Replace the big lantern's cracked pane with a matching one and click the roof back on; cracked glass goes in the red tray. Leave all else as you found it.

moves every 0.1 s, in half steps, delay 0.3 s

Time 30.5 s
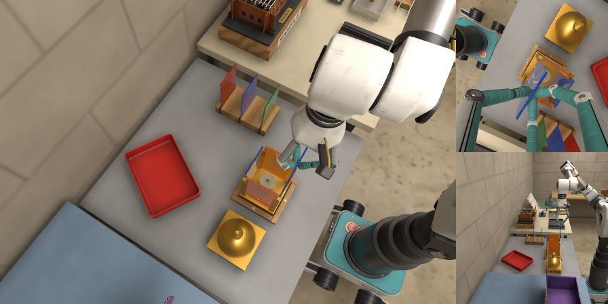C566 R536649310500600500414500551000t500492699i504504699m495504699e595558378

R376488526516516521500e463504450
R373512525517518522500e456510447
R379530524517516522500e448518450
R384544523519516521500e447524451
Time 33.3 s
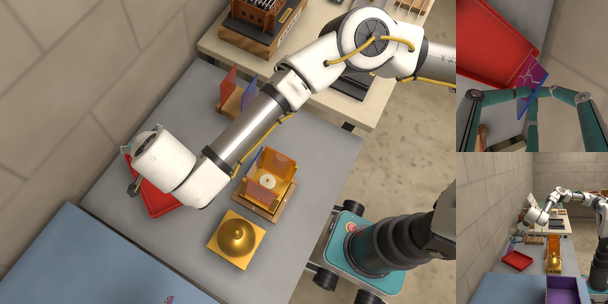C566 R451676331466582546451443565000t500492699i504504699m496504699e555603344

R507560496
R513562487e490552511
R519560478
R525556469
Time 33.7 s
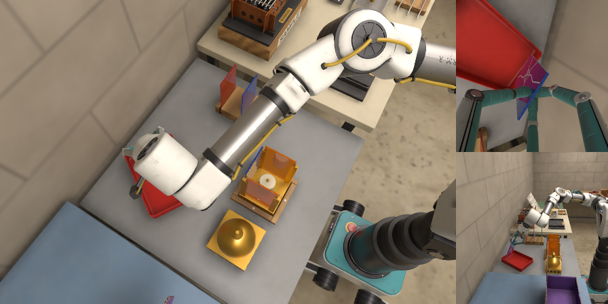C566 R451680331466582546451443565000t500492699i504504699m496504699e554605345

R531554463
R533554459
R531556460
R528556465e496546498
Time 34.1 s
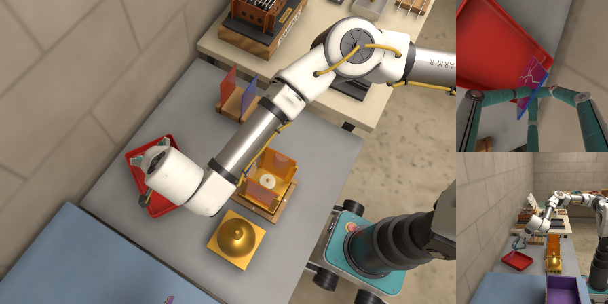C566 R453690328465582546450443565000t500492699i504504699m496504699e553612346

R524556470e496550498
R520550475e496546498
R514540481
R510526489
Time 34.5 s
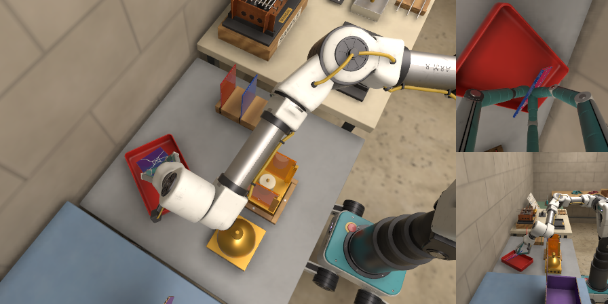C566 R457699323465582546450442565001t500490699i504504699m496504699e552616346

R507514493
hold
hold
hold
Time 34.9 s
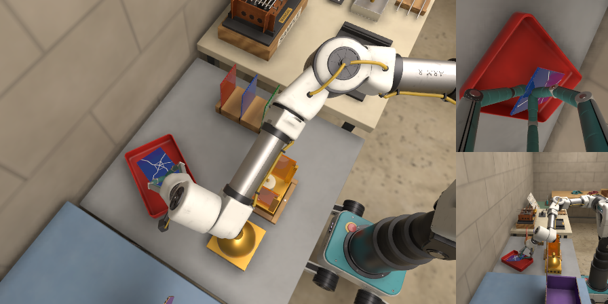C566 R460706320465581546450442565003t500488700i504504698m496504698e552622345

hold
R500498500t500514494i488491494m512491494
R498496504t500502497i501498498m499498498
R496494505t500488499i516507501m484507501
R494492506t500483500i521510502m479510502
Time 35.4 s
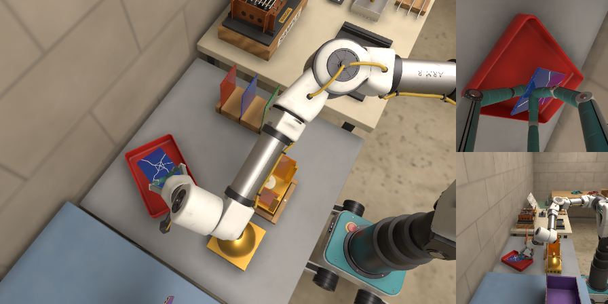C566 R460706319465581547451441564004t500488700i504505698m496505698e552622345

R494490506t500483500i521510502m479511502
R494490506t500489500i510505501m490505501
R496492505497498499500t500494499i503501500m497501500
R496494505496498498500t500498500i499500500
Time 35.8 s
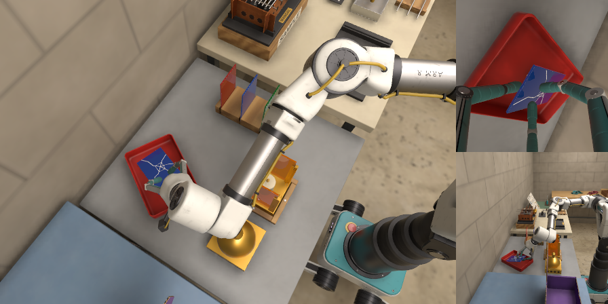C566 R459706320465582546450442565037t500473700i520512699m480512699e552622345

R496498505492500495500
R497504507487500492500t500503500m501500500
R497510507482500488500t500504500
R497514507479500483500t500504500
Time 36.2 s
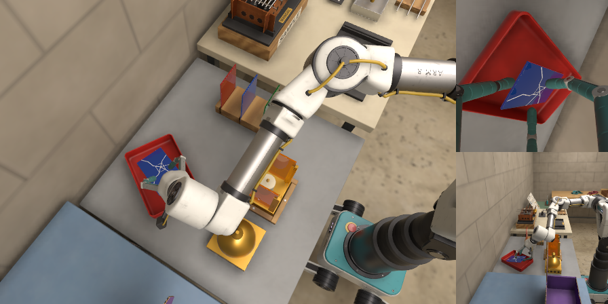C566 R458705321466583544449444565051t500465699i526515699m474515699e552622346

R499514503476500482500t500504500
R503516498476500482500t500503500
R507512493476500482500t500503500
R510506489477500484500
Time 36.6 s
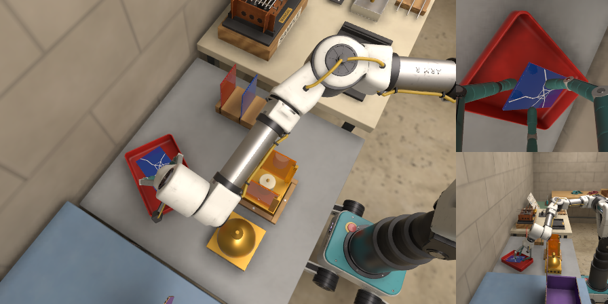C566 R458708322472589537446454570048t500468699i526515699m475515699e552623348

R510482486480500484500
R511454488483500489500e500478500
R515418497487498492500t500499500e504454514
R520396513491496494500
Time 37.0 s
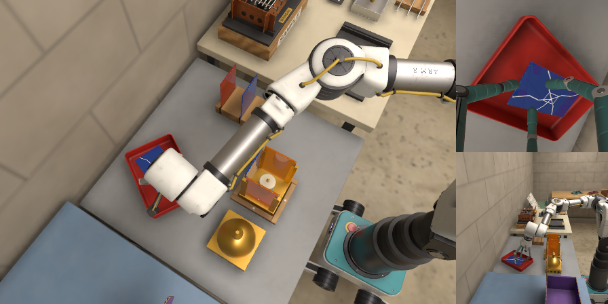C566 R459710320481595525442468575046t500471700i526515699m475515699e552626348

R541392540493492493500
R560402566493488493500
R577414588492484491500e546446632
R588422598492482491500e560446640
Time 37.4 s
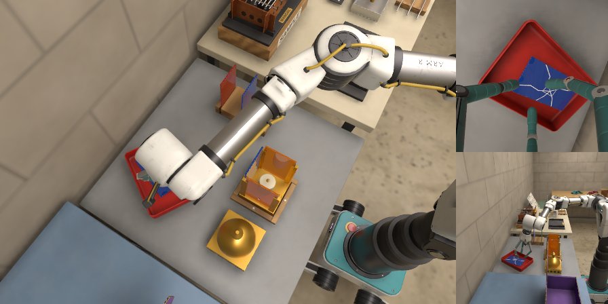C566 R462699320485597519440476576046t500471700i526515699m475515699e553620351

R593430602492480491500
R594436604492480491500
R596444607491482489500
R597452609491482489500e583484616
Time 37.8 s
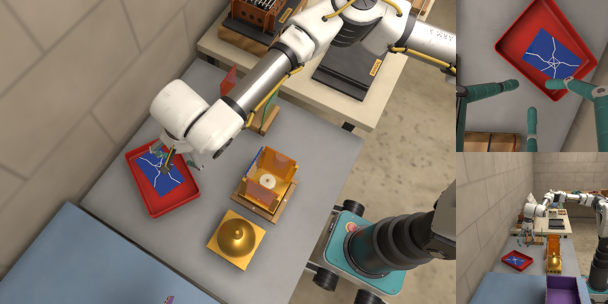C566 R473686333487598514433481572046t500471700i526515699m475515699e559611370

R600460609492482488500e587488608
R600468609492482488500e592488600
R600478609492482488500
R600486609492482488500
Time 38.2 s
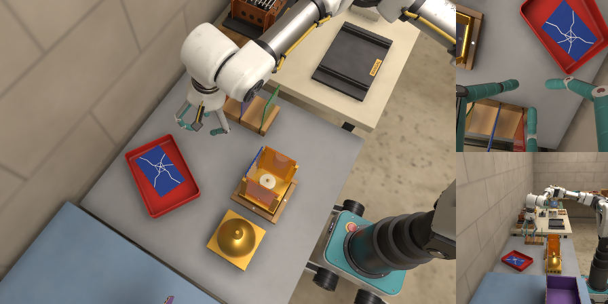C566 R488677349490599508425488565046t500471700i526515699m475515699e571606390

R596492607492484488500
R591494599493484490500
R573496579495488492500
R553498556497492492500e553504534
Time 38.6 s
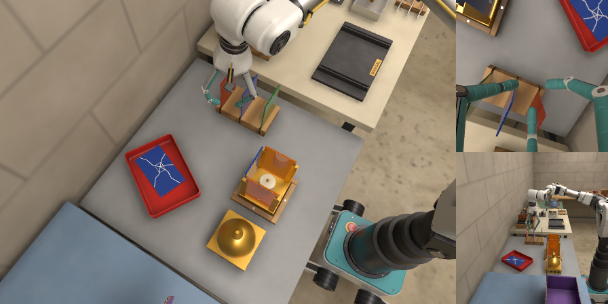C566 R503674367495600503418494557046t500471700i526515699m475515699e586605406

R531498532
hold
hold
hold
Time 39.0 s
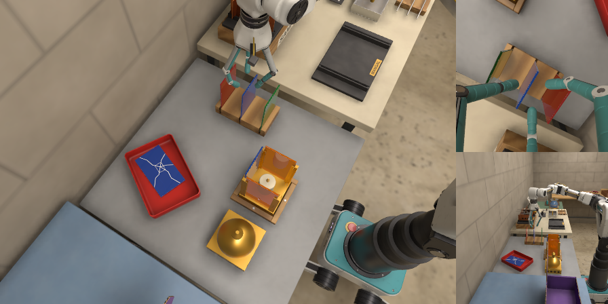C566 R514674379499600499415499552046t500471700i526515699m475515699e599607416

hold
R502496496500498500500
hold
hold
R501498497500500500500
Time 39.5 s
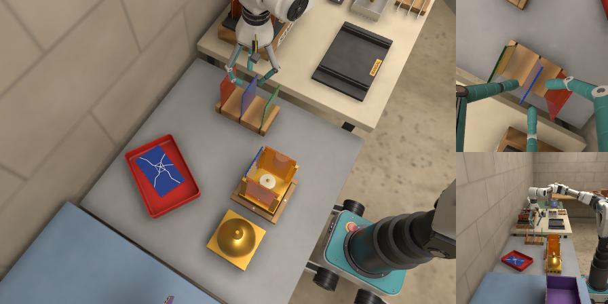C566 R516674381500600500415500552046t500471700i526515699m475515699e600606417

R501500497t500503500i498499500m502499500
R500514500t500505500i496498500m504498500
R500528500500498500500t500505500i496498500m504498500
R500546500t500505500i496498500m504498500
R502554499t500505500i496498500m504497500
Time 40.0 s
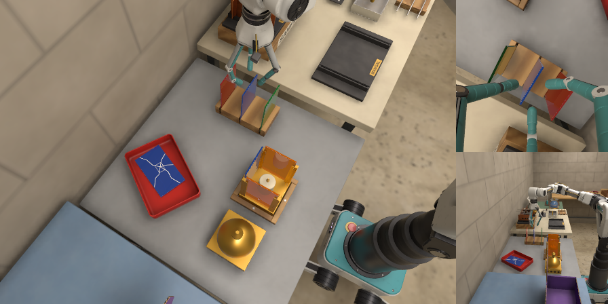C566 R516674381500600499414501551046t500471700i525515699m475515699e600606417

R502552499t500505500i496498500
R502540499t500505500i496498500m504498500
R501526497t500505500i496498500m504498500
Rt500505500i497498500m504498500
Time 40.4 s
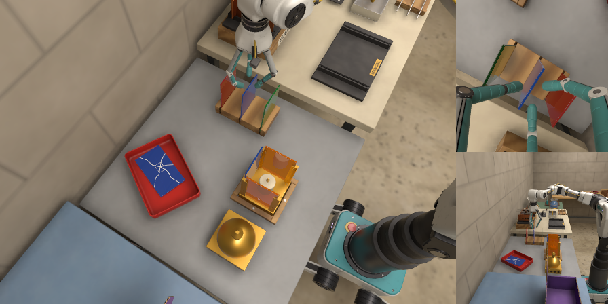C566 R516680381500600499414501551033t500478699i520512699m480512699e600609417

Rt500505500i497498500m503498500
Rt500505500i497498500m503498500
Rt500505500i497498500m503498500
Rt500505500i497498500m503498500
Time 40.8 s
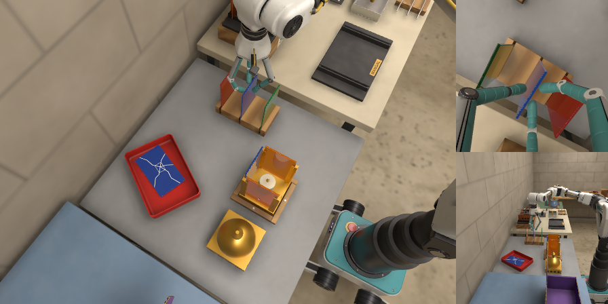C566 R516685381500600499414501551022t500485699i515509699m485509699e600612418

Rt500505500i497498500m504498500
Rt500505500i497498500m504498500
Rt500500499i496497500m499500500
Rt500499499i496497500
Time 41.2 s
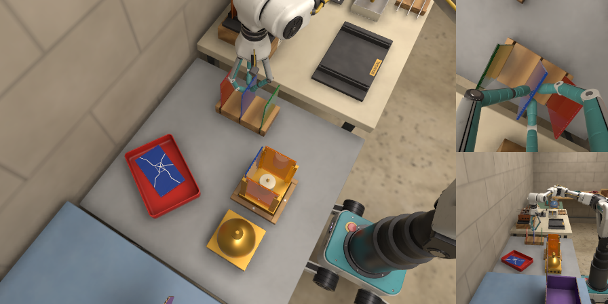C566 R516686381500600499414501551012t500491700i512507699m488507699e600612418

Ri496497500
Rt500502499i499499499m501499499
Rt500508498i494495497m509495497
Rt500513496i488492494m515491495
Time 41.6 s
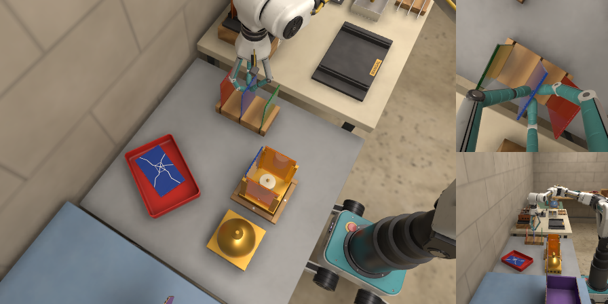C566 R516686381500600499414501551009t500491699i509506700m489507699e600612418

Rt500514495i484489493m516490494
Rt500514494i487489493m510491495
Rt500515494i488489494m509490495
Rt500514495
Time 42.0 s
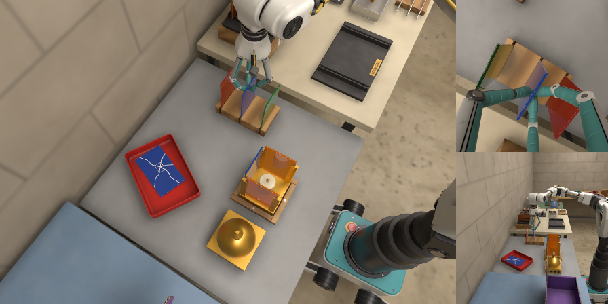C566 R516686381500600499414501551002t500493699i505505698m495505698e600612418

Ri489488494
R501494497
Rm508489495
Ri490487494
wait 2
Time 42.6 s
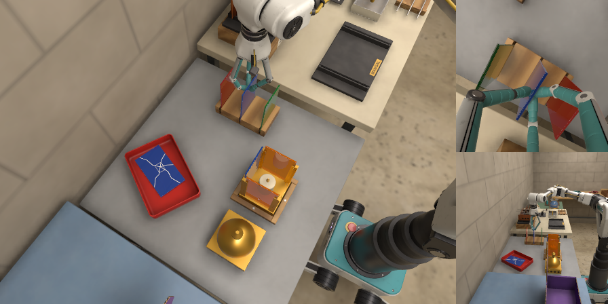C566 R516686381500600499414501551001t500493699i505505698m495505698e600612418

R502476499
R502450499i491487495m507489496
R501416497e503460493
R501392497
R501374497
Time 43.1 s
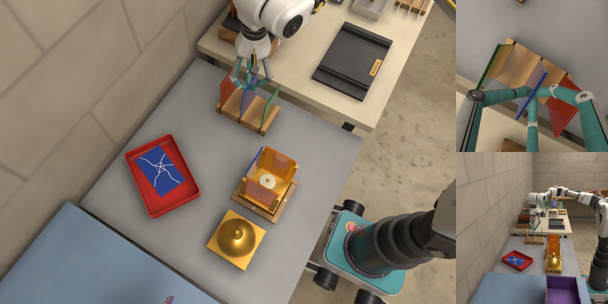C566 R516684381500600499414501551001t500493699i505504698m495504698e600612418

R501366497
R501362497t500515494i492487495m506489496
R501364494e499438477
R505366482502500499500
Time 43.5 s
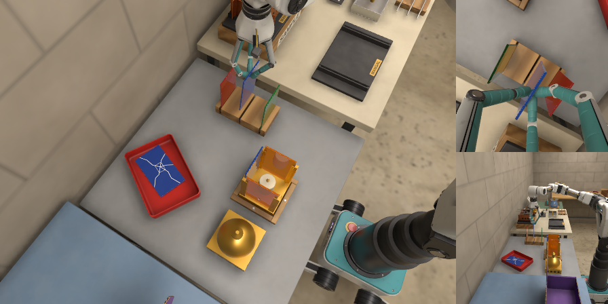C566 R515668381500600499414500551001t500492699i505504699m495504698e600605417

R510374465
R522402431503500498500i493487495m505489496
R532436398505500497500
R538466372505500497500
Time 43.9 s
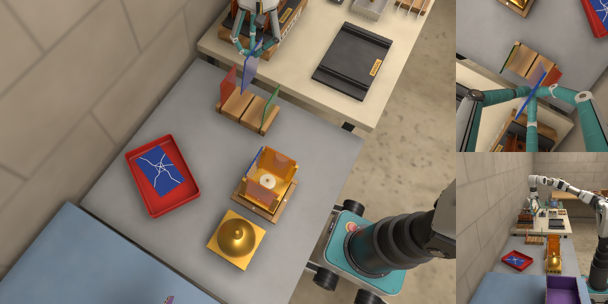C566 R516648380500600499414500551001t500492699i505503698m494503698e600596413

R544484359505500497500e477464465
R544490355505500497500e478464462
R545494353505500497500e469462453
R545496353505500497500e467464450
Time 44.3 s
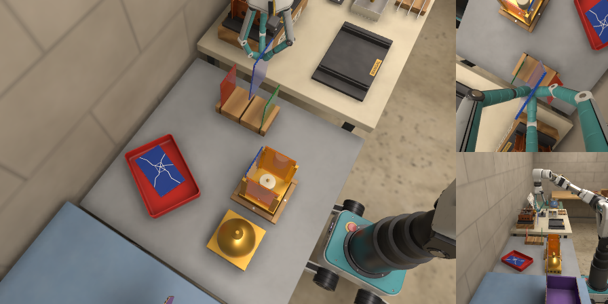C566 R520638366501600502414500551001t500492699i505503698m494503698e597588408

R545496353505500497500t500516493i494488495m504489496e462464441
R545496353505500497500e461464437
R545496353e460464431
R545496353502500496500e460464424
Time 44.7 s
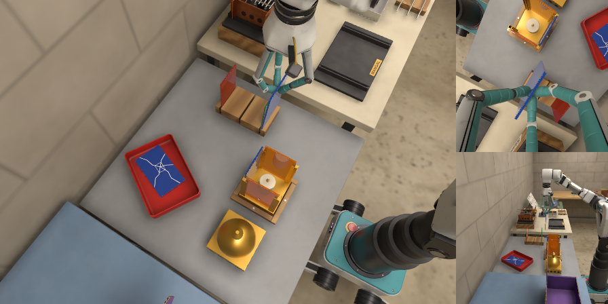C566 R527637344503600505414500551001t500492699i505503698m494503698e593581401

R544498359504500495500
R539514377
R532532403
R521542436
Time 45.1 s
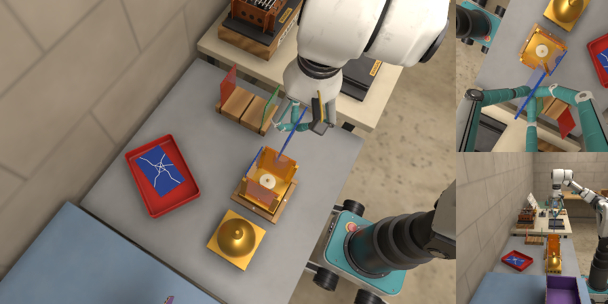C566 R534637321504600508414500551001t500491699i505503698m494503697e587575390

R511542466
R505528485
R503516493
hold
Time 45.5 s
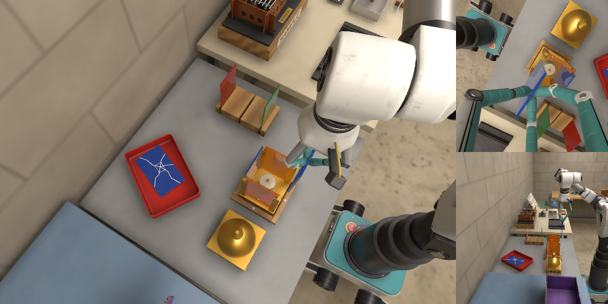C566 R539641307506599509414500551001t500491699i505503698m494503697e581572380

hold
hold
hold
hold
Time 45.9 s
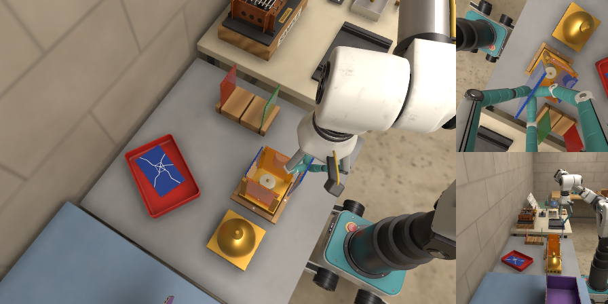C566 R539644306506599509414500551001t500491699i505503698m494503697e580574379

hold
R501498497
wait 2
R499504498
R496508501
R494512502503498501500
R491512501
R494510499
R496506498500498500500
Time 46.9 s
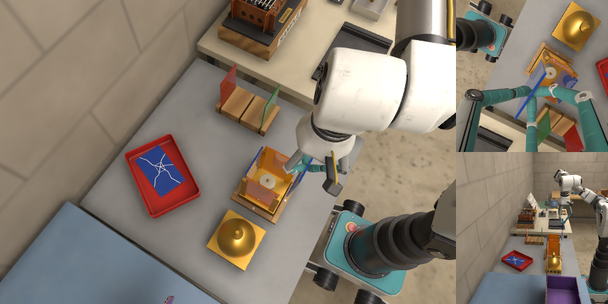C566 R539645307506599509414501551001t500491699i505503698m494503697e580574380

R499502498500498500500
R499500498
Rt501517493i494488496m503489497
hold
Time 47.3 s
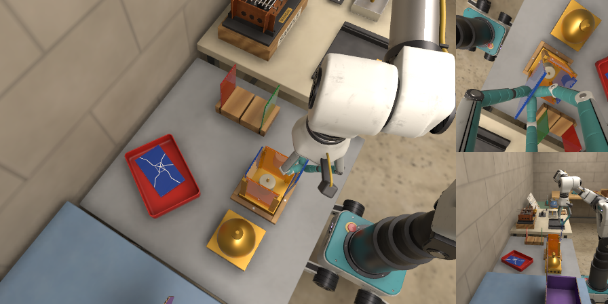C566 R538647307506599509413500550001t500491699i505503698m494503697e579575379

hold
R499500498
R496502501
R492504503
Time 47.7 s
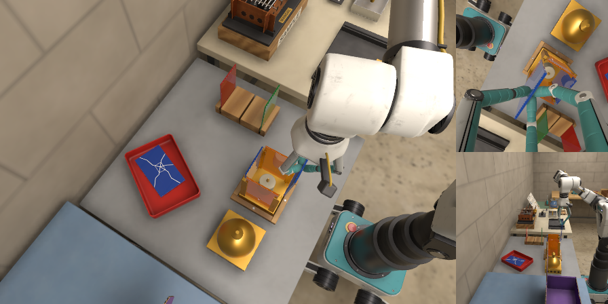C566 R538647307505599509413500549001t500491699i505503698m494503698e579576380

R492504503
R496506501
R499508498
R501510497
R498510494
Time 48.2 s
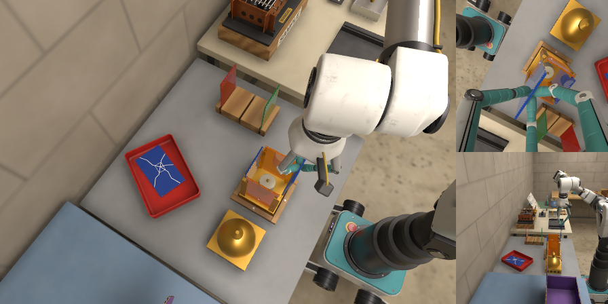C566 R537648308506599509413500549001t500491699i505503698m494503698e579576380

R497508492
R498508494497498502500
R501508497495500503500
R504508502493500504500
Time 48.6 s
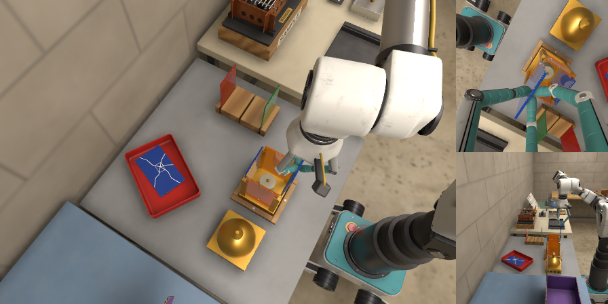C566 R536650308506599509413500549001t500491699i505503698m494503698e578577380

R508510505493500504500
R508510505493500504500
R506510506493500504500
R506510506493500504500
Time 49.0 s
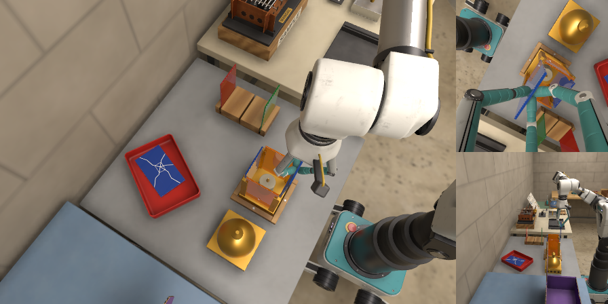C566 R536651308504600507413500549001t500491699i505503698m494503698e578578382

R505508504
hold
hold
R501500497
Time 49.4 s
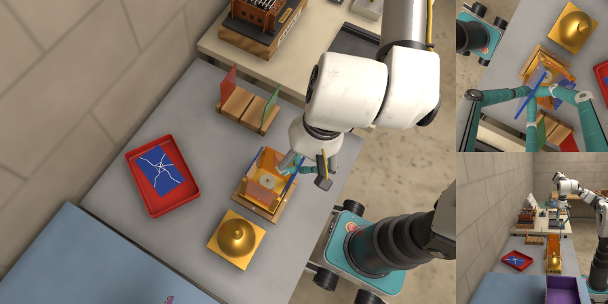C566 R537653309502600504413500549001t500491699i505503698m494503698e580580386

hold
hold
hold
R502522499
R500546500498500501500
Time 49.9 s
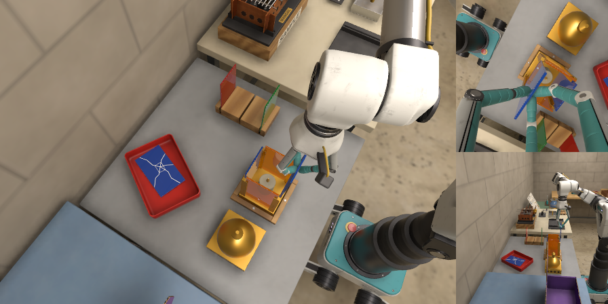C566 R537654309501600502413500549001t500491699i505503698m494503698e581581387

R499570503e491532515
R498582504e489538517
R498588504e487538513
R498588501
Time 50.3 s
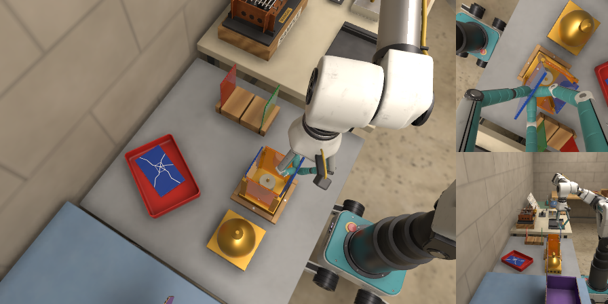C566 R537659309501600502413500549001t500491699i505503698m494503698e580582388

R498576501498500501500
R500560500
R500542500
R502530499
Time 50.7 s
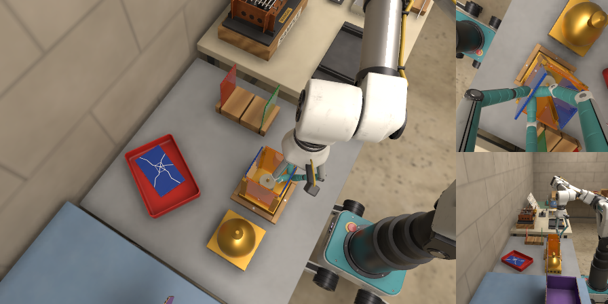C566 R536672310501600502413500549001t500491699i505503698m494503698e578588389

hold
R501508497501500502500
hold
hold
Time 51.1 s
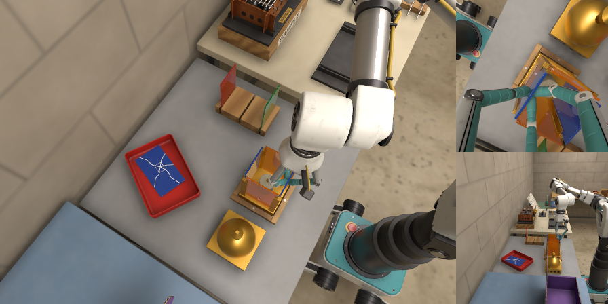C566 R536680310501600501413500549001t500491699i505503698m494503698e576592390

hold
Rt500513495i495491497m503492498
R499500498t500505498i498497499m501497499
R499498498t500499500i501500500m499500500
R501492497t500499500i501501500m499501500
R501478497t500499500i502501500m498501500
R499458496t500499500i503501500m497501500
R492434488t500495500i507503500m494503500
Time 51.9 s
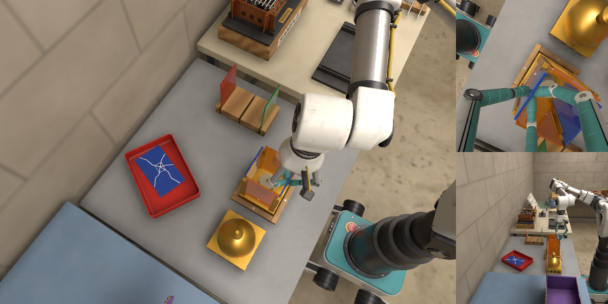C566 R536680311500600501413500549003t500490699i505503698m494503698e576593390

R481420479t500488500i512506501m489506501
R459428455500502500500t500484500i516509501m485509501
R437446433t500482500i517510500m483510501
R419474417498504501500i513507500m488508501e449494414
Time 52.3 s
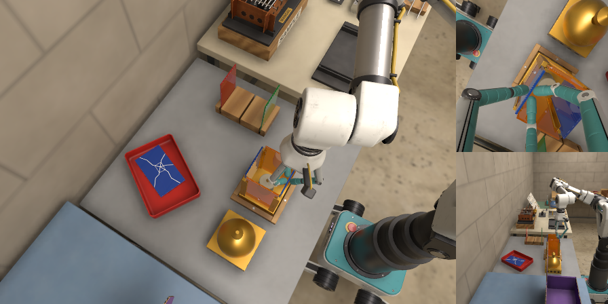C566 R536675310500600501413499549010t500487699i508505698m490505698e577590390

R412502409
R412528409
R414546413i501501500
R421556420m499500500
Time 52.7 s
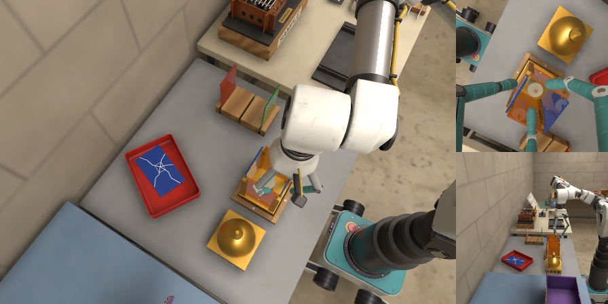C566 R528666302500600501413500550052t500467699i528516699m472516699e572587381

R432556429
R448548446
R463536462
R480520477
